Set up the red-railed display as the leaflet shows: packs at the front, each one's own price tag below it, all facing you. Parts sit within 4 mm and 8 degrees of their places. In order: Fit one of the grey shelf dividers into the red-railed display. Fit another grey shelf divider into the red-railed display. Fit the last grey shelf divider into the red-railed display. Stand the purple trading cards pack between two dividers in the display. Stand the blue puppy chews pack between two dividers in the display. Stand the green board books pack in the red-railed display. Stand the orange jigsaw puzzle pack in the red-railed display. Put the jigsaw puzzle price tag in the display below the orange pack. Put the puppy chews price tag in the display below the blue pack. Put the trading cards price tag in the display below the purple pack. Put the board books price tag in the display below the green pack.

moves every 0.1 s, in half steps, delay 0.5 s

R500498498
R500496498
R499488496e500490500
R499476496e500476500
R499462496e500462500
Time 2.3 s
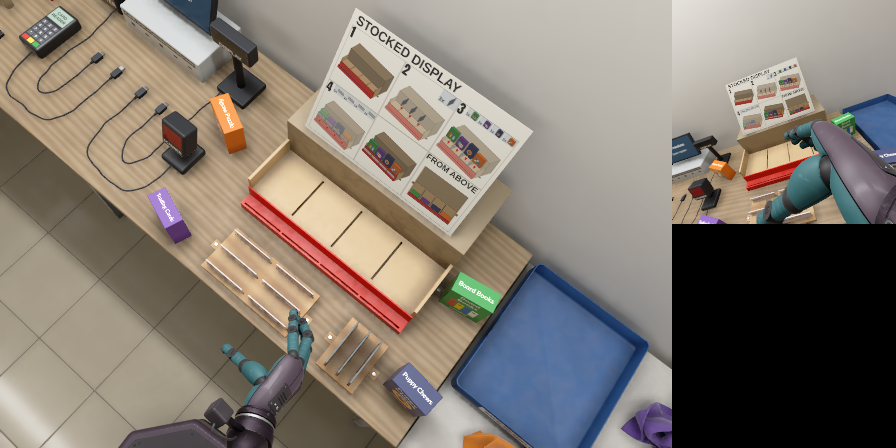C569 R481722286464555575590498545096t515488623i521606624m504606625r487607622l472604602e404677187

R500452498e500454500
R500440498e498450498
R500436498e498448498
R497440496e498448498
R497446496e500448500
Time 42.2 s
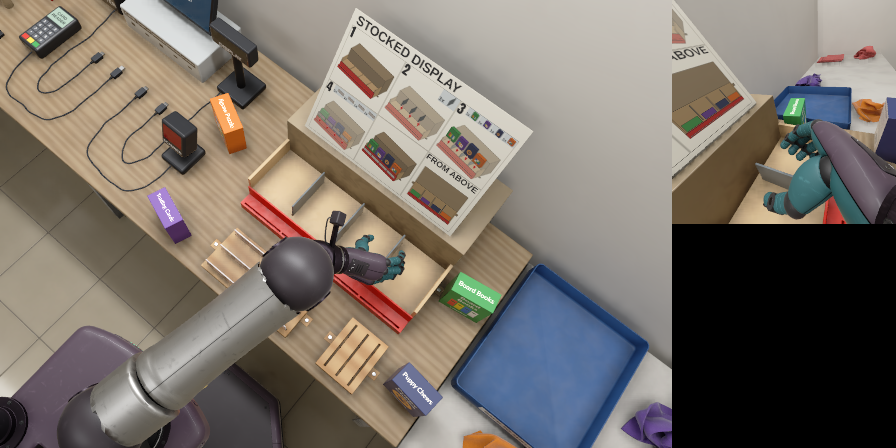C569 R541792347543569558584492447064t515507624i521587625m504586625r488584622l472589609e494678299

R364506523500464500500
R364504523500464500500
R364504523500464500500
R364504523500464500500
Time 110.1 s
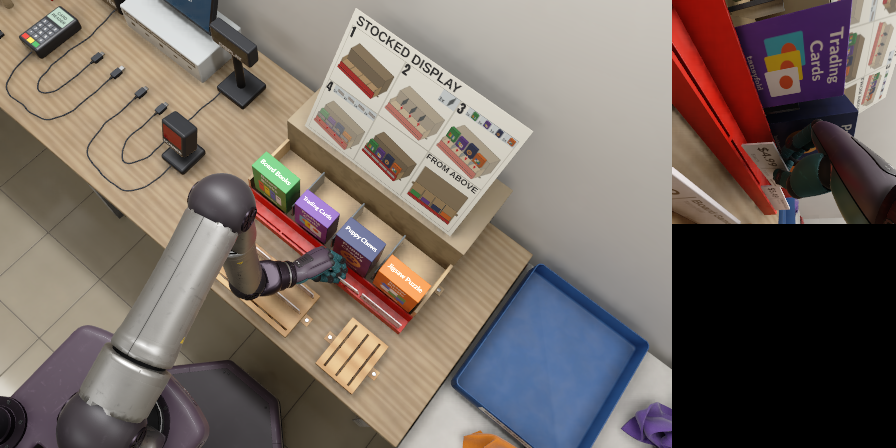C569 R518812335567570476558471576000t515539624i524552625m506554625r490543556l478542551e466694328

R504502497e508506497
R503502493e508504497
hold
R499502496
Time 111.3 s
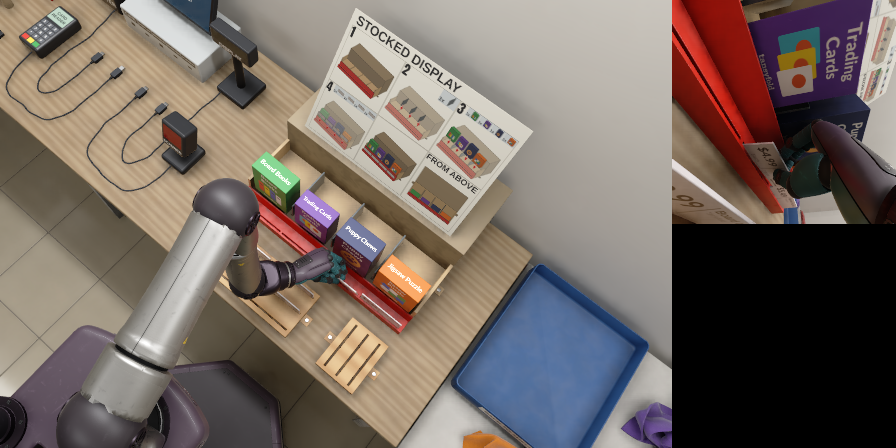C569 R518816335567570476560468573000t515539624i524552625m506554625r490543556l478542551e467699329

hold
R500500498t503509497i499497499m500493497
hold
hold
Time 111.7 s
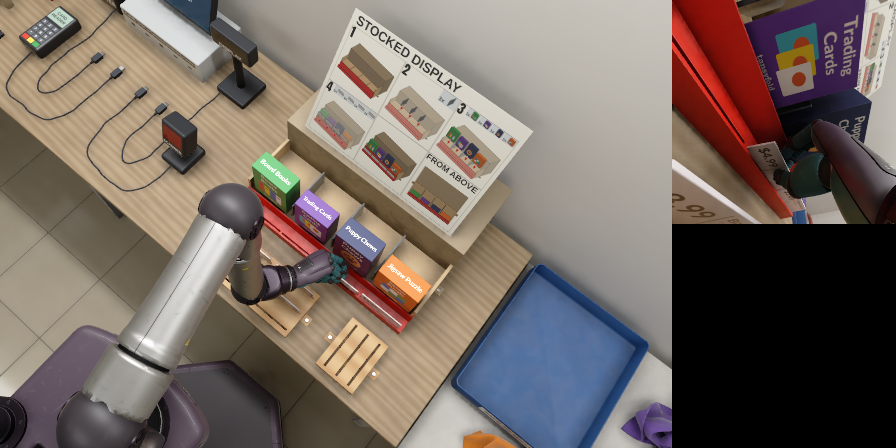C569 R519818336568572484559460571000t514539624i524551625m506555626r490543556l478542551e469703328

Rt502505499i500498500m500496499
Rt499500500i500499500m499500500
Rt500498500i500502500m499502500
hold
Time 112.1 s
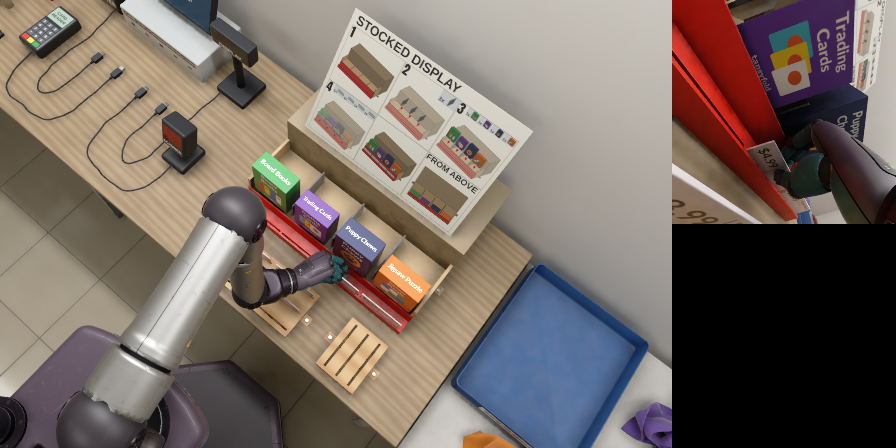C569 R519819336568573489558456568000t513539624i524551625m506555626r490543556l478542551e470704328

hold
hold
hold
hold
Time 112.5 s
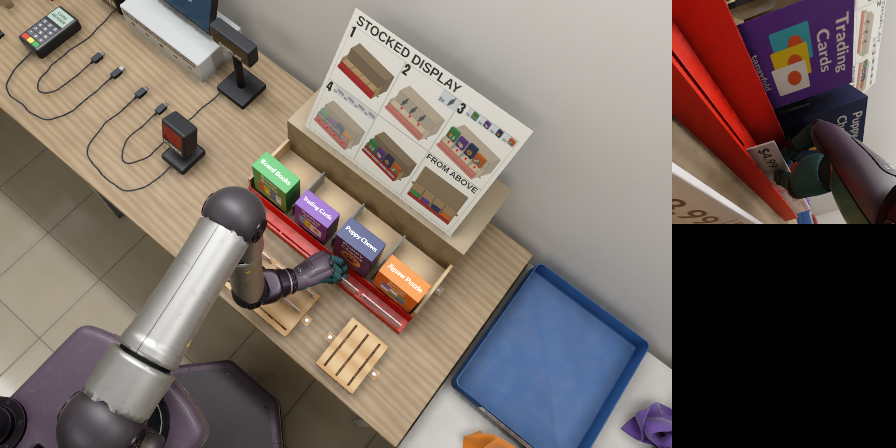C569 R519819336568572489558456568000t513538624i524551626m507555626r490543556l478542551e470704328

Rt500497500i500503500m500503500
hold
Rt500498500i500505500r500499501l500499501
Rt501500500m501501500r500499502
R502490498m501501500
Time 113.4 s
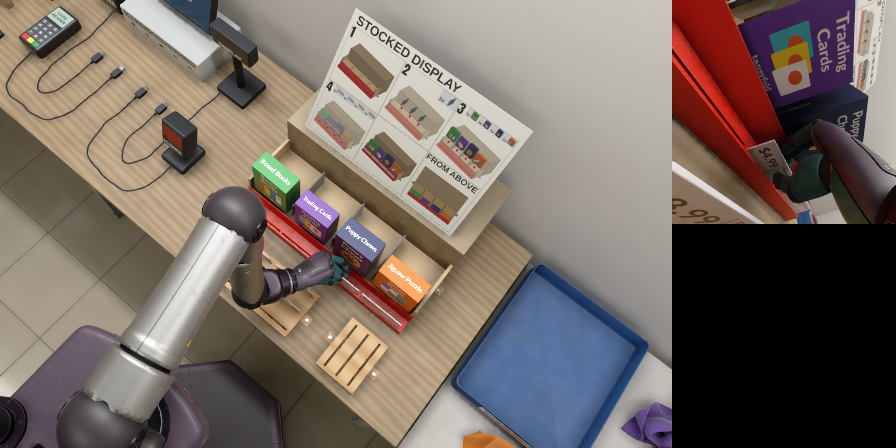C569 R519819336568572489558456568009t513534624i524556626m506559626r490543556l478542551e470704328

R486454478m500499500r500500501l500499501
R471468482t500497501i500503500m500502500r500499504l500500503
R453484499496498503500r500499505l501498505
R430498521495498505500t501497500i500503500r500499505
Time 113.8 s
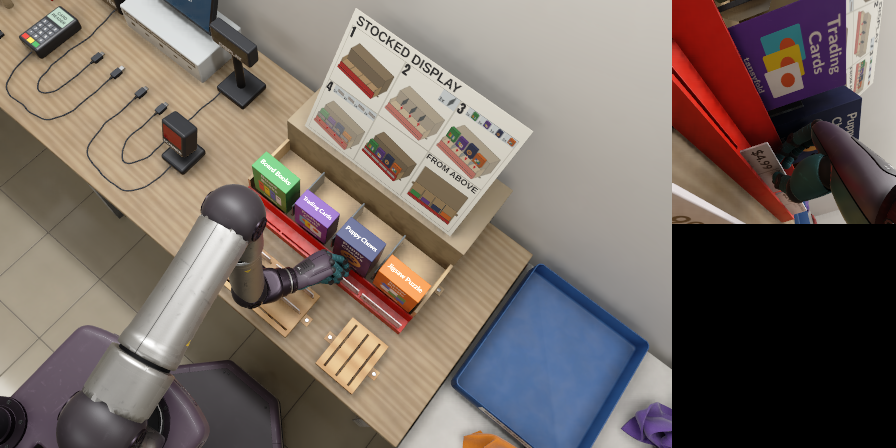C569 R519816336568572489558456568010t514535624i524559626m507560626r490542558l478541552e470701328

R407504539491498507500r500499503l500500502
R388506548489500510500r500500502l500500502
R377504554487498510500r500500502
R373504554487498510500e446488517
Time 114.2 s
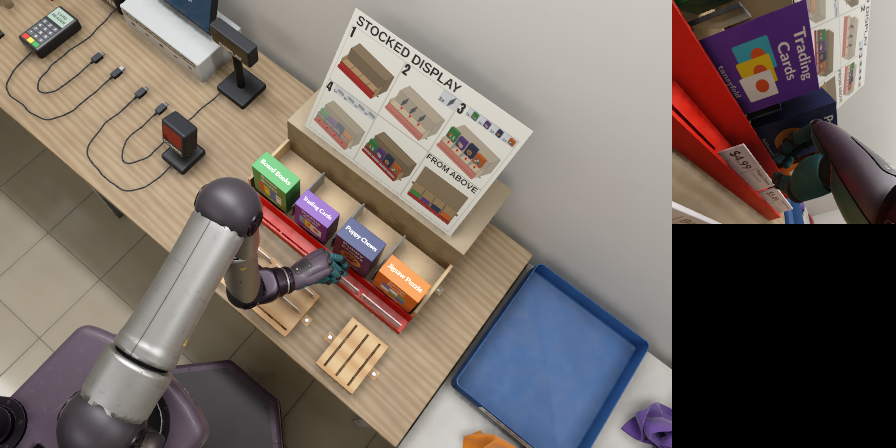C569 R517808334568573489558456568011t514534624i524559626m506560626r490542560l478541554e468694327

R373504556488498512500
R379506553488498512500
R384510550490498512500
R401518542491500509500
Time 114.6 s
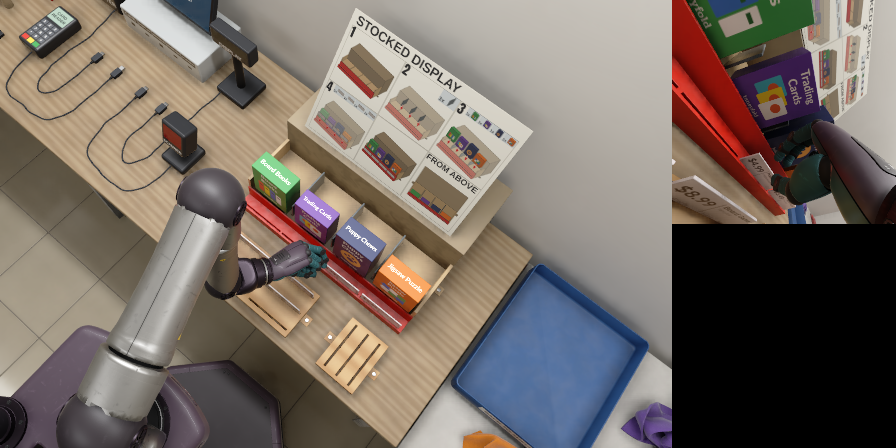C569 R502808339565574486559461571016t515531624i524562626m506563626r490540565l478540558e461692330

R428528530493500507500
R458536517
R481540507
R492540501
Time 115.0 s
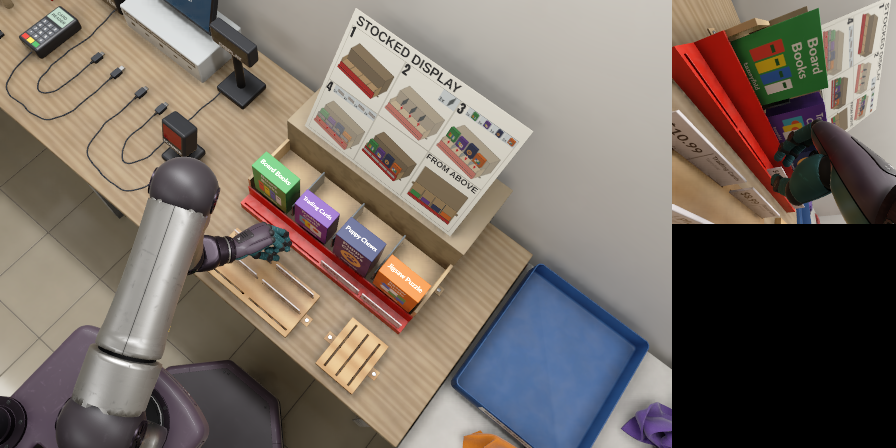C569 R481809349561577481560471574016t515531624i524562626m506563626r490541566l478540559e452690333

R498538500
R500530498
R501518496
hold
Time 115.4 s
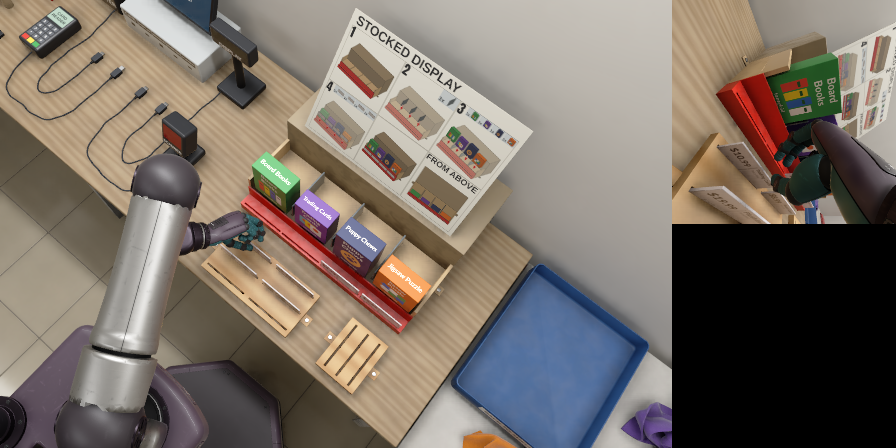C569 R467814356557579478561477575016t515531624i524562626m506563626r490541566l478540559e445693335

hold
R502500498
hold
Rt500504500i500494500m500494500
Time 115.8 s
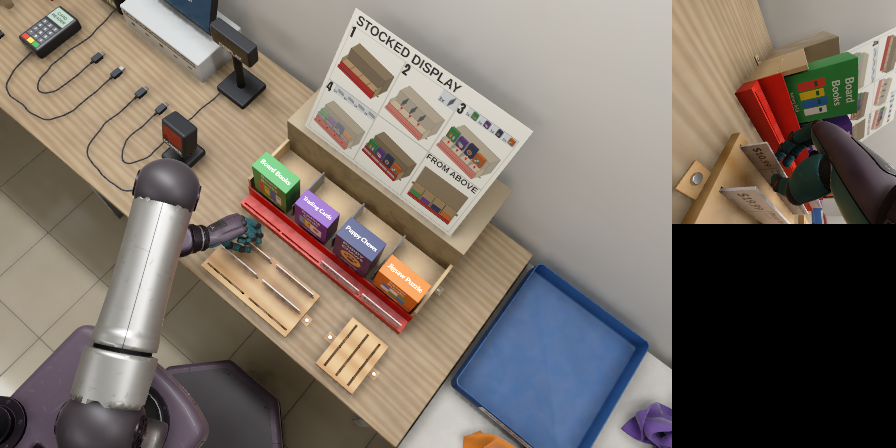C569 R465821356557579477561477575016t515531624i524562626m506563626r490541566l478540559e444700337

hold
Rt500504500i500494499m500494499
Rt500504500i500494499m500494499
Rt500504500i500495500m500494500
Rt500504500i500496500m500495500
Rt500502499i500500499m500499499
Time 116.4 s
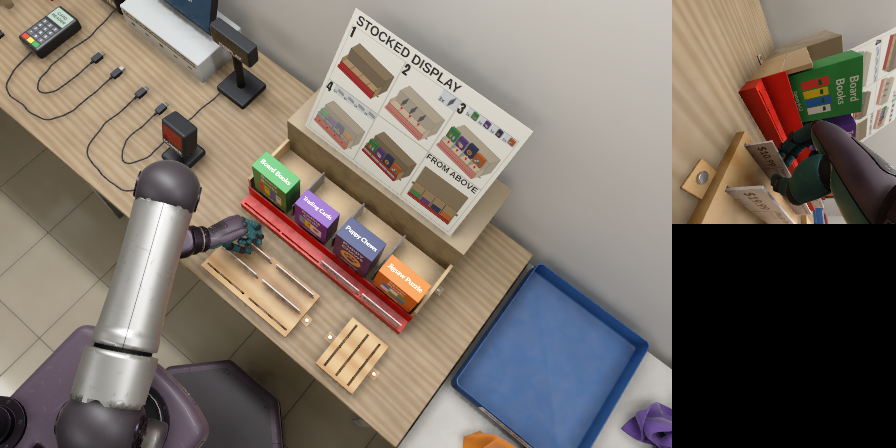C569 R466822356557579478561477575014t515532624i524561626m506561626r490541566l478540559e444701337

Rt501506498i499499499m499498498r500500498l501500499
R500496498t501509497i499499499m499497498r500500497l501500497
R502478498t501508497i499498499
R506456497i499497499m500495498r500500497l501500498
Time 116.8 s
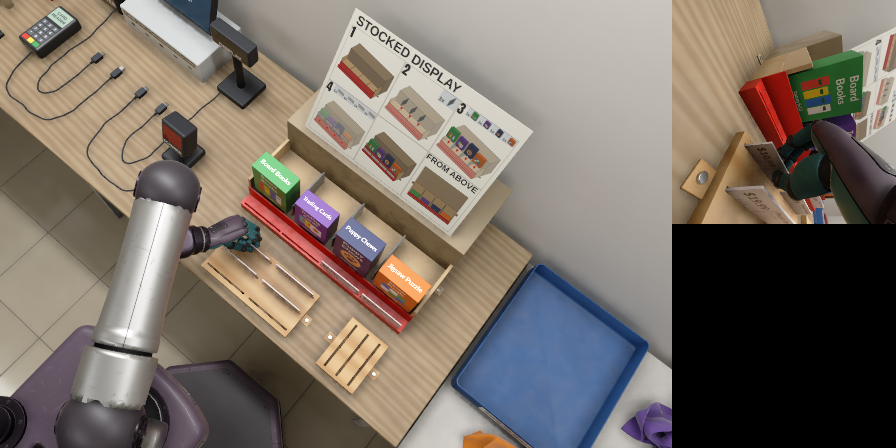C569 R466822356557579478561477575002t515537624i524553625m506554626r490541566l478540559e444701337

R522436497499500496500t501507498r500500497l501500498
R544428495499500494500m500496498l500500498
R574432495500500490500r500500497l500500498
R598440493500502486500
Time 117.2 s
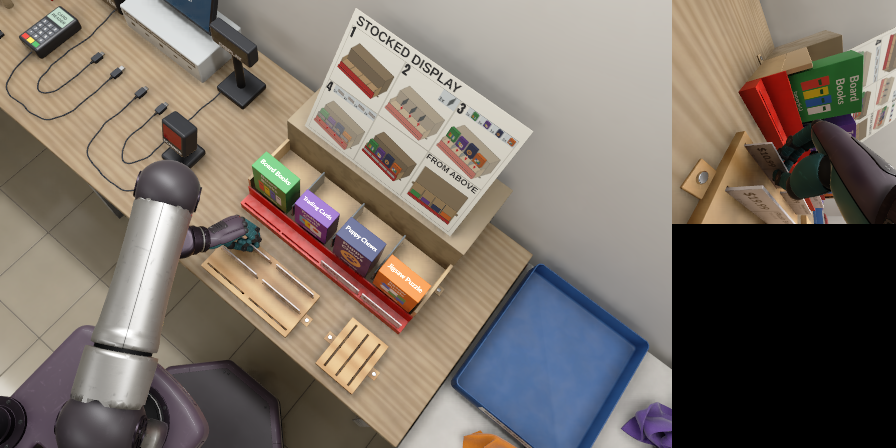C569 R466822356557579478561477576000t515538624i523552625m506553625r490541564l479540558e444701337

R606454494500502486500t500507498r500501497l500501498
R600468492500502486500
R578492494500500488500
R554514496r500501498l500501499
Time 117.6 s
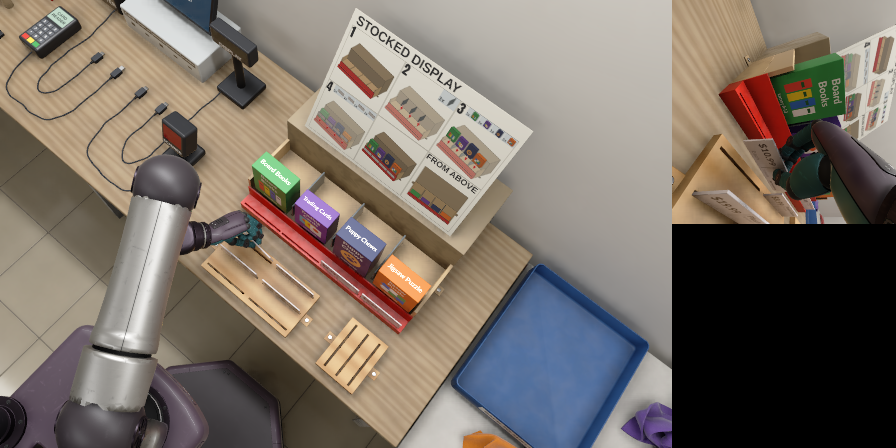C569 R469813356558578477561476576000t515538624i523553625m506552625r490540561l479540555e446693335

R530536497e517542505
R515546496500500498500
R508536497r499501499l500501499
hold
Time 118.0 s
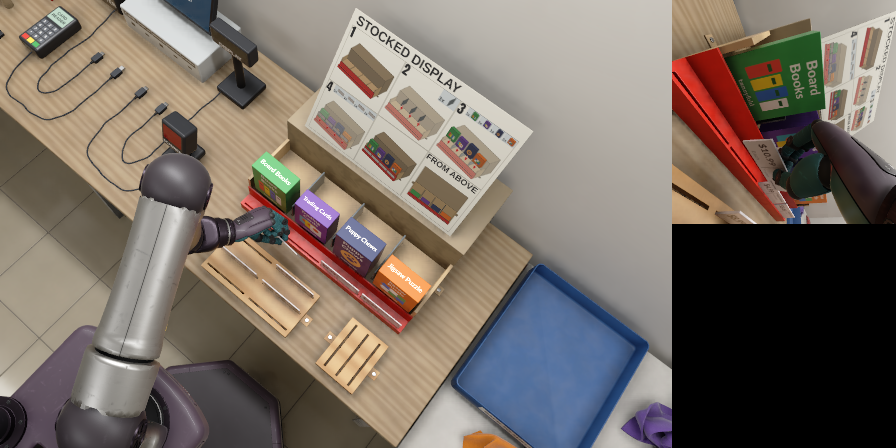C569 R486804355564573477560472575000t515538624i523553625m506552625r490541558l478540553e451686332

hold
hold
hold
R499502496500496502500
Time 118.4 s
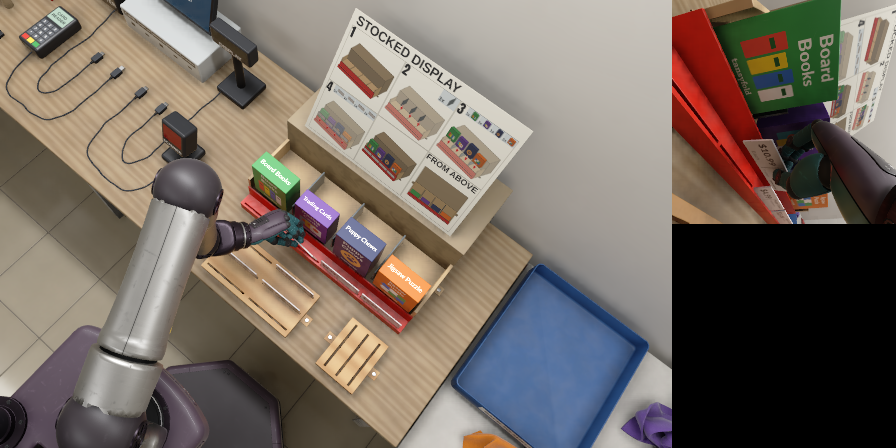C569 R493809355566571476559470575000t515538624i523553625m506552625r490542556l478541551e454691333

R499506494500492502500
R499510494498488502500
R497510494498488502500
R497510496
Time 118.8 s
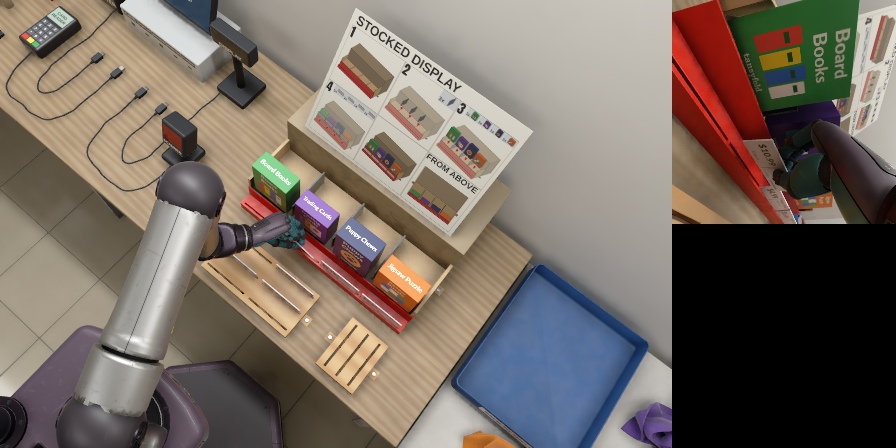C569 R493811355567571476558470575000t515538624i523553625m506552625r489542556l478542551e454694333

R499508496500496502500
R502508498
R502506498
R502506498
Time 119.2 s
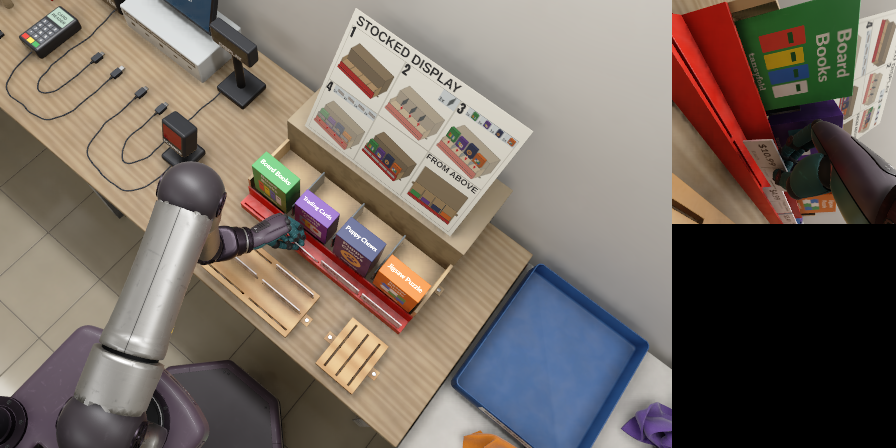C569 R493812355567571479555471578000t515538624i523553625m506552625r489542556l478542551e455694333

R504504497t499507497i500497499r500501500
R503502495
R503502493
R499502494
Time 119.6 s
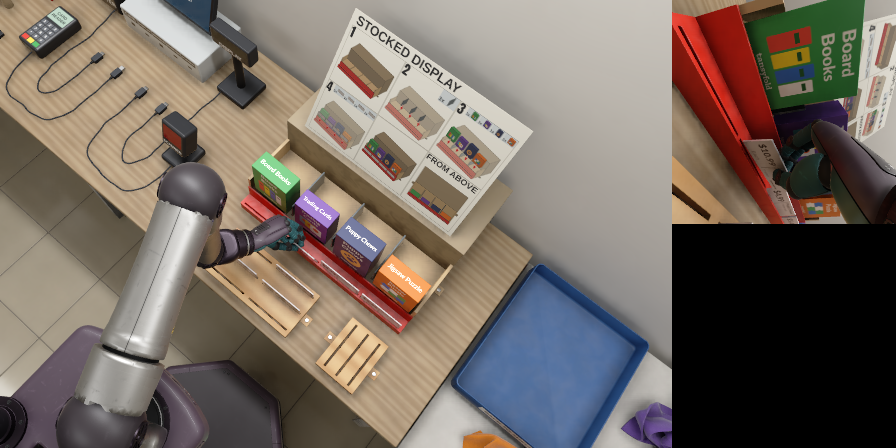C569 R493814355567572481553472580000t515538624i523553625m506552625r489542556l478542551e455695333

R498504498502500502500
R499506504508498499500
R501508506514498498500
R505512503519496495500
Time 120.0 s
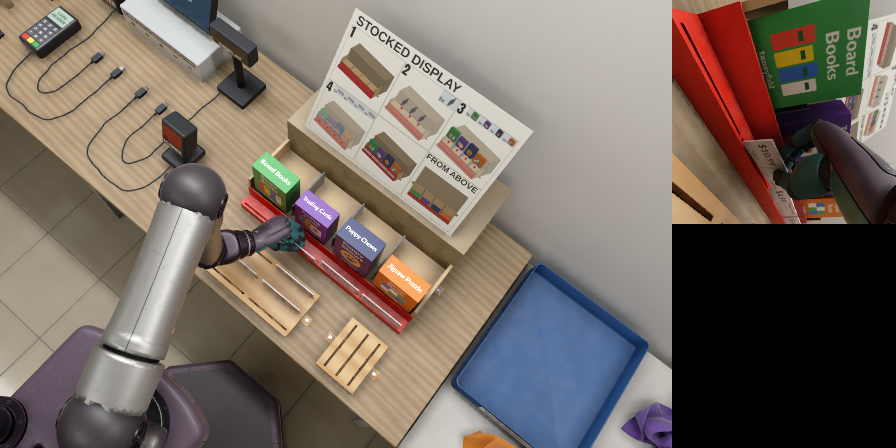C569 R493815355567572481553472580000t515538624i524553625m506552625r490543556l478542551e455696333

R508512499523496494500
R508512497525496494500
R506508497525496494500
hold
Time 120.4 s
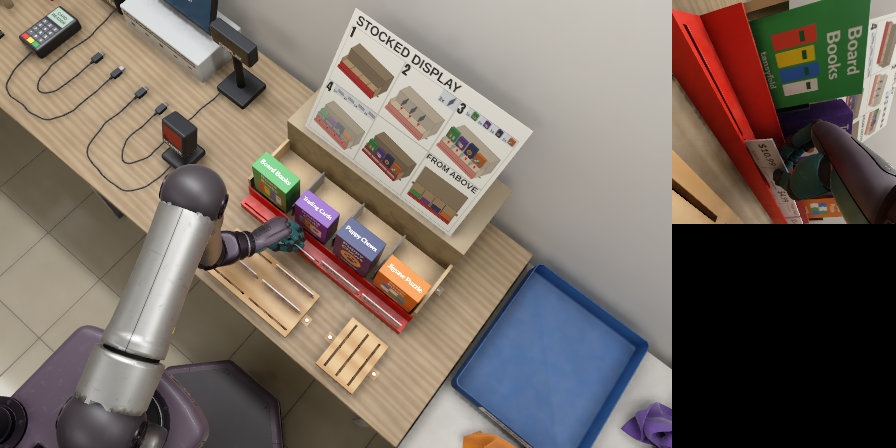C569 R493816355567572483553470579000t515538624i524553625m506552625r490543556l478542551e455697334

hold
R500498498504500499500t501507499i500499500m499494497
hold
hold
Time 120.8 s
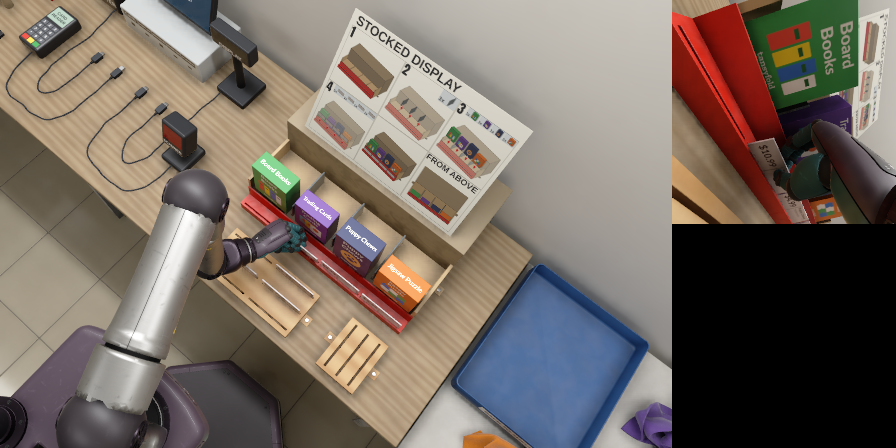C569 R494818356569572494550458576000t514538623i524552625m506553625r490543556l478542551e455703334

hold
R502500498t501503499i500499500m500497498
R502500500t500500499i500499500m500499500
Rt500498500i500501500m500501500
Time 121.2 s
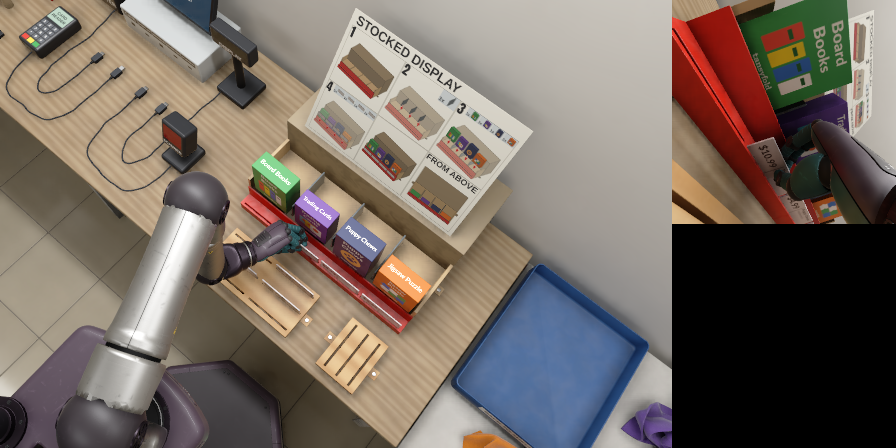C569 R495818356570571499549453573000t513538624i524552625m506554626r490543556l478542551e454706335

Rt500499500
Rt500499500i500502499m500501499
Rt500497500i500504500m500503500
Rm500503500
Rt501498500i500504500m500503500
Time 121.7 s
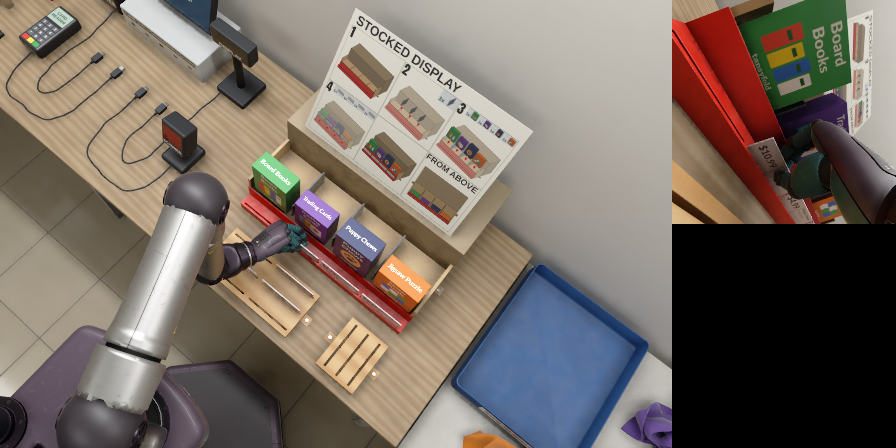C569 R494818356570571499549453573001t513538624i524552625m506555626r490543556l478542551e454706335

R502490498t501500500i500503500r500499502l500500503
R502476498t501501500
R501460496l500499501
R499450492t501501500r500500502l501498503
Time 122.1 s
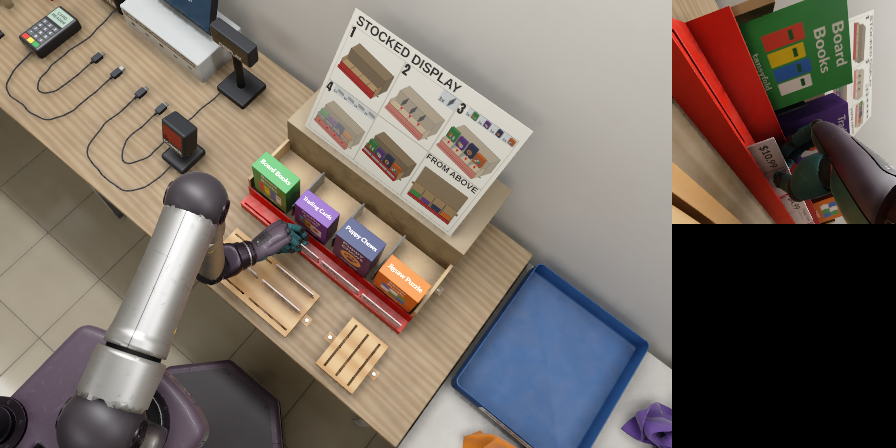C569 R495819356570571499549453573005t513535624i524554625m506557626r490543556l478542551e454706335

R492450487r501497504l501499503
R484454478r500498506l501497504
R480468465496502503500t501496500i500504500m500503499r500499505l501498503
R480488448493504505500l501499503
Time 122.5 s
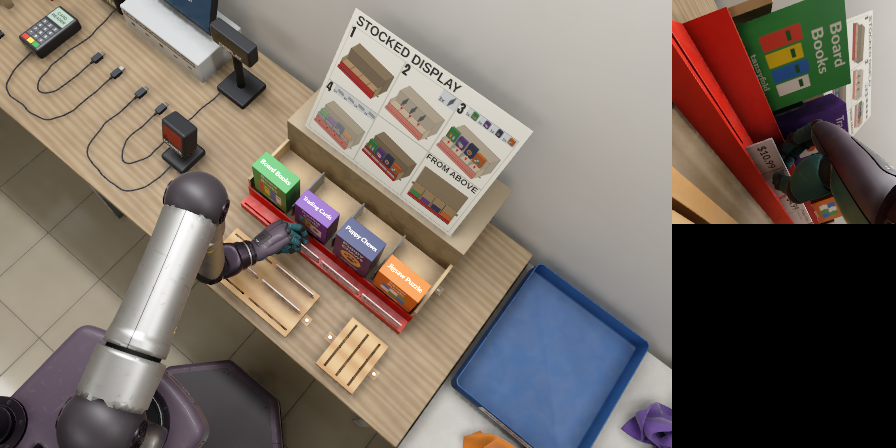C569 R495817356571571499549453573010t514534624i524558625m506559626r490542557l478542553e454705335

R479502428485506510500r500500502
R475508407480508515500
R473510393476510518500r500500501l500500501
R473514389477512520500e526488488
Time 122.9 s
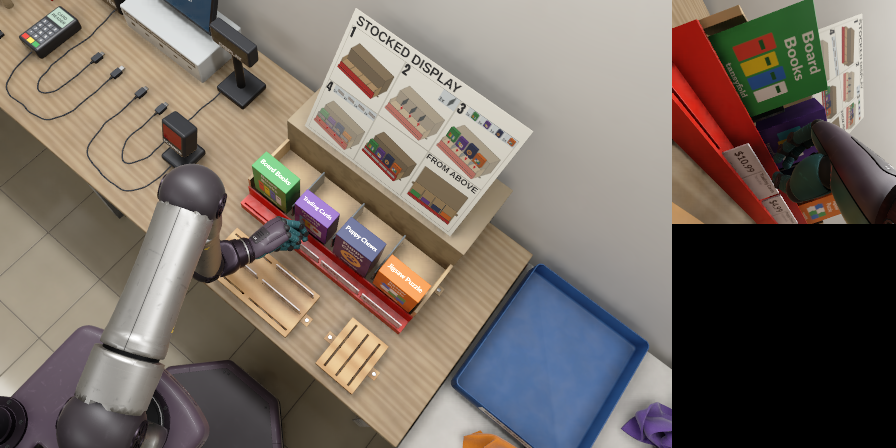C569 R494809355570571499549453573009t514535624i524559625m506560626r490540562l478540556e454697334

R475522405480510517500
R483532432486508512500
R490540459
R495542481
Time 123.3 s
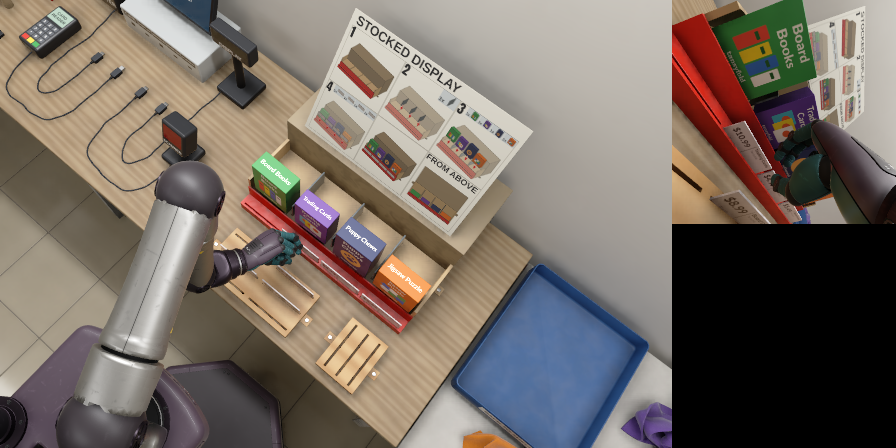C569 R490808344567574492553461575016t515531624i524563625m506563625r490540565l479539559e455693333

R499540492
R500538498
R500530498
R500518498
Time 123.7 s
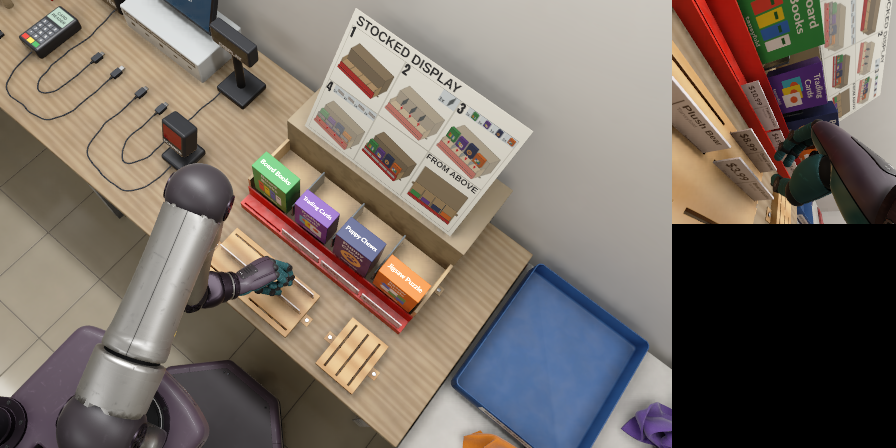C569 R485812327558579479561475575017t515531624i524563625m506563625r490540566l479539560e458693332

hold
hold
hold
Rt500504500i500496500m500496500
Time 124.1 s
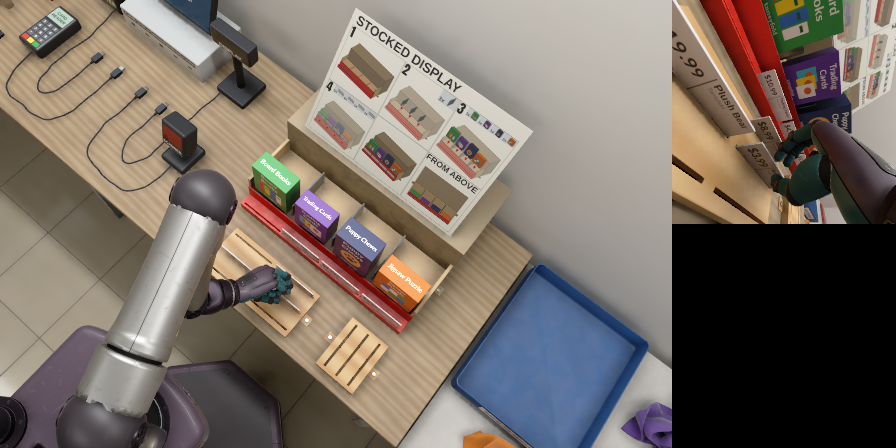C569 R484819325557579477562477575017t515531624i524563625m506563625r490540566l479539560e458700333

hold
Ri500496500m500496500
Rt500503500i500496500m500496500
Rt500503500i500496500m500496500
Rt500503500i500495500m500496500
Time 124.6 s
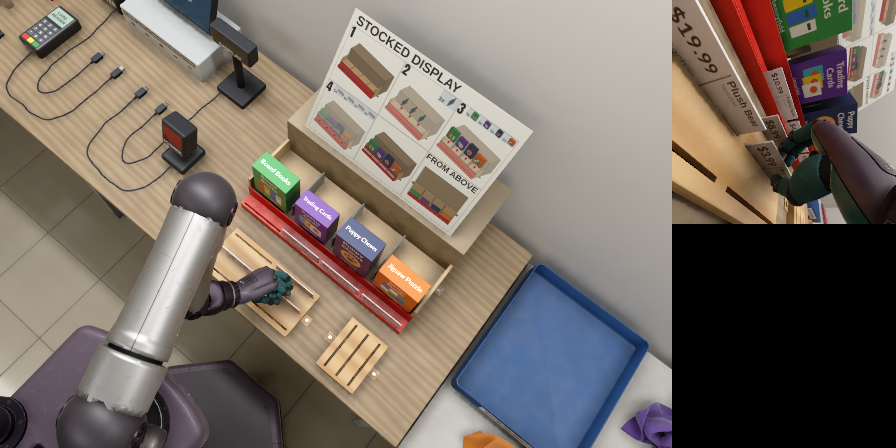C569 R484822325557579477562477575017t515531624i524563625m506563625r490540566l479539560e458702333

Rt500503500i500495500m500496500
Rt500504500i500495500m500496500
Rt500502499i499500499m500500499
Rt500506498i499499499m500498499r500500498l500500498
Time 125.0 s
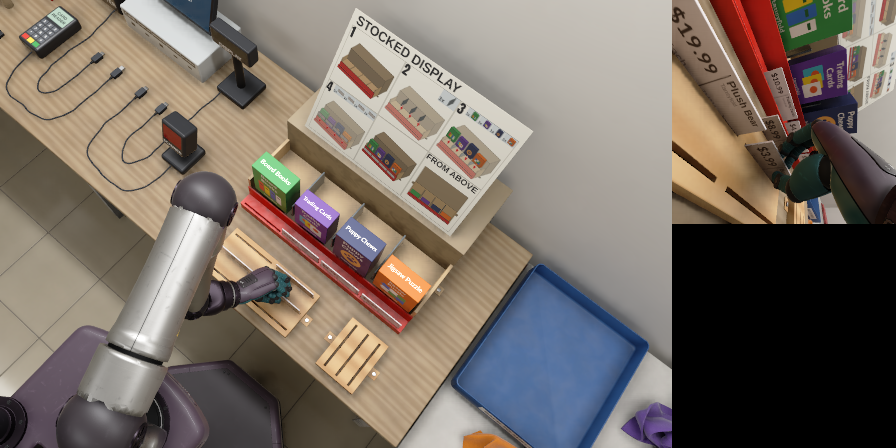C569 R484822325557579477562477575008t515535624i524558625m506558625r490540566l479539560e458702333

R502496498t501508497i499498499m500497498r500500497l501500497
R502478498i499497499
R498456502m500496498r500500497l501501497
R493438519i499497499r500500497
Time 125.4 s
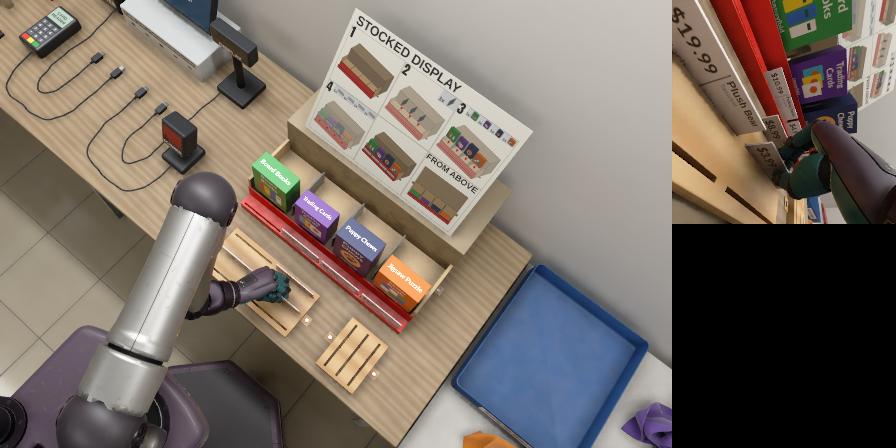C569 R484822325557579477562477575001t515537625i524552626m506554626r490540566l479539560e458702333

R484432543500500498500l500500498
R477436572499498494500r500500497l500500498
R468446596499498492500
R463456611499498492500t500507498r500501497l500501498
